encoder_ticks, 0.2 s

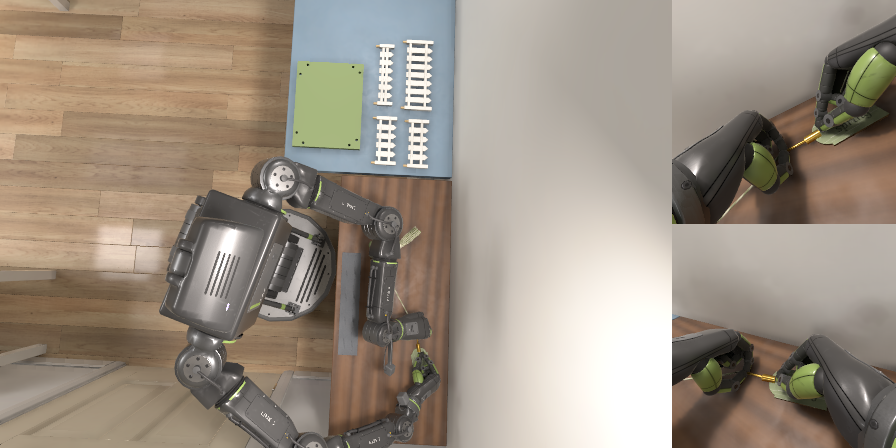R joints 81 26 -125 54 10 37 128, 584 -83 16, -29 64 -71, 89 46 5, 0, tips 16 46 123, 17 53 126, 7 45 63, -10 43 56, -22 42 51. L joints 61 6 -88 80 14 -90 106, 550 -15 -1, 21 -2 -98, -87 -45 -18, 0, tips 18 -39 106, 19 -51 107, 7 -45 63, -10 -43 56, -22 -42 51. Torso joints 405. Base. Camera 243 77 1263, -4 10 -99, 94 35 0
2974,2349,621,2667,2165,2467,3508,0,16,46,123,17,53,126,7,45,63,-10,43,56,-22,42,51,2740,2113,1051,2956,2207,1024,3258,0,18,-39,106,19,-51,107,7,-45,63,-10,-43,56,-22,-42,51,405,0,0,2048

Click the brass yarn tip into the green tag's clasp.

2966,2344,620,2666,2164,2465,3506,0,20,74,107,24,19,106,7,44,63,-10,43,56,-21,41,51,2742,2097,1054,2938,2208,1031,3254,0,21,-57,94,23,-35,96,7,-45,63,-10,-44,56,-22,-42,51,404,0,0,2048
